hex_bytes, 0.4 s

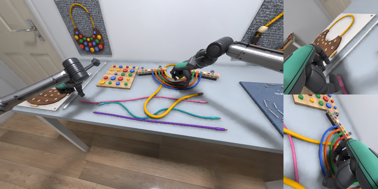R 171 324 415, 0 100 0, -56 0 83, 16, tips 17 26 106, 17 69 108, 6 43 75, -10 40 66, -21 39 59. L -342 331 370, -19 98 10, 87 21 -44, 15, tips 17 -26 107, 17 -69 108, 6 -43 74, -10 -40 66, -21 -39 59. Base. Head 10 27. Camera 379, -4 69 72, 100 5 0

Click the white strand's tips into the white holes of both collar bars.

7FD803804800800800D668008008008008008008008008008008008008008008008058008038017F9801D7580080080080080080080080080080080080080080080074080C7FF800800
